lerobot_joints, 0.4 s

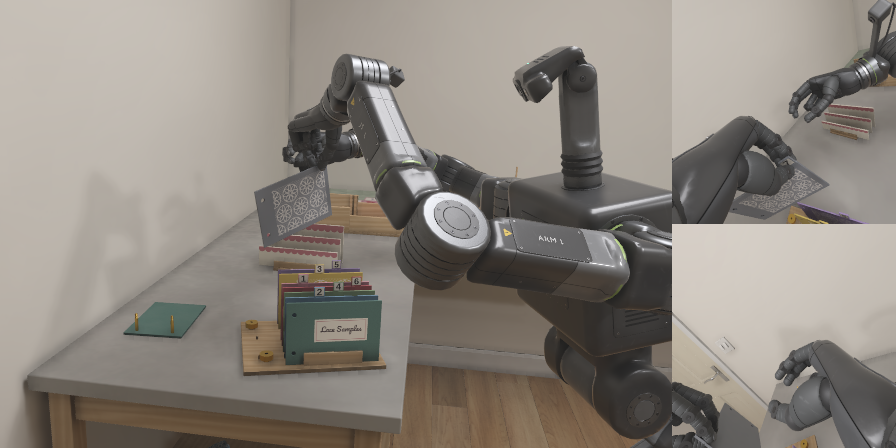R joints 98 87 -63 122 -98 31 -84, 516 -271 320, 43 86 -27, 90 -43 9, 27, tips 15 26 125, 24 68 126, 6 67 125, -10 40 66, -21 39 59. L joints 108 7 -52 81 83 -75 26, 496 -143 328, -6 -37 -93, -58 77 -27, 0, tips 15 -42 123, 24 -53 125, 6 -53 125, -10 -43 56, -22 -42 51. Torso joints 165. Base. Camera 633 942 477, -15 -96 -23, -99 15 4
{"right_j1.pos": 98.1, "right_j2.pos": 87.3, "right_j3.pos": -63.0, "right_j4.pos": 121.8, "right_j5.pos": -98.0, "right_j6.pos": 31.5, "right_j7.pos": -83.9, "right_grip.pos": 28, "right_thumb_x.pos": 15.2, "right_thumb_y.pos": 26.1, "right_thumb_z.pos": 124.6, "right_index_x.pos": 23.8, "right_index_y.pos": 67.7, "right_index_z.pos": 125.7, "right_middle_x.pos": 6.4, "right_middle_y.pos": 67.5, "right_middle_z.pos": 125.4, "right_ring_x.pos": -9.7, "right_ring_y.pos": 39.8, "right_ring_z.pos": 66.1, "right_little_x.pos": -21.2, "right_little_y.pos": 38.8, "right_little_z.pos": 59.2, "left_j1.pos": 107.9, "left_j2.pos": 6.5, "left_j3.pos": -52.0, "left_j4.pos": 81.4, "left_j5.pos": 83.4, "left_j6.pos": -74.8, "left_j7.pos": 26.4, "left_grip.pos": 0, "left_thumb_x.pos": 15.0, "left_thumb_y.pos": -41.6, "left_thumb_z.pos": 123.3, "left_index_x.pos": 23.7, "left_index_y.pos": -52.5, "left_index_z.pos": 125.4, "left_middle_x.pos": 6.0, "left_middle_y.pos": -53.2, "left_middle_z.pos": 124.5, "left_ring_x.pos": -9.9, "left_ring_y.pos": -42.9, "left_ring_z.pos": 55.6, "left_little_x.pos": -21.9, "left_little_y.pos": -41.8, "left_little_z.pos": 50.6, "t1.pos": 164.8, "forward.pos": 0.0, "left.pos": 0.0, "turn_left.pos": 0.0}

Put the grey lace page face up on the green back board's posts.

{"right_j1.pos": 98.1, "right_j2.pos": 87.3, "right_j3.pos": -62.9, "right_j4.pos": 121.9, "right_j5.pos": -98.0, "right_j6.pos": 31.6, "right_j7.pos": -83.9, "right_grip.pos": 28, "right_thumb_x.pos": 15.2, "right_thumb_y.pos": 26.2, "right_thumb_z.pos": 124.5, "right_index_x.pos": 23.8, "right_index_y.pos": 67.6, "right_index_z.pos": 125.7, "right_middle_x.pos": 6.4, "right_middle_y.pos": 67.5, "right_middle_z.pos": 125.4, "right_ring_x.pos": -9.8, "right_ring_y.pos": 39.9, "right_ring_z.pos": 66.1, "right_little_x.pos": -21.1, "right_little_y.pos": 38.7, "right_little_z.pos": 59.0, "left_j1.pos": 114.8, "left_j2.pos": 1.7, "left_j3.pos": -54.7, "left_j4.pos": 70.5, "left_j5.pos": 71.2, "left_j6.pos": -72.6, "left_j7.pos": 53.1, "left_grip.pos": 0, "left_thumb_x.pos": 21.2, "left_thumb_y.pos": -81.6, "left_thumb_z.pos": 97.4, "left_index_x.pos": 17.6, "left_index_y.pos": -29.5, "left_index_z.pos": 112.5, "left_middle_x.pos": 4.4, "left_middle_y.pos": -33.4, "left_middle_z.pos": 112.2, "left_ring_x.pos": -10.0, "left_ring_y.pos": -43.1, "left_ring_z.pos": 55.6, "left_little_x.pos": -21.2, "left_little_y.pos": -41.0, "left_little_z.pos": 51.0, "t1.pos": 164.6, "forward.pos": 0.0, "left.pos": 0.0, "turn_left.pos": 0.0}
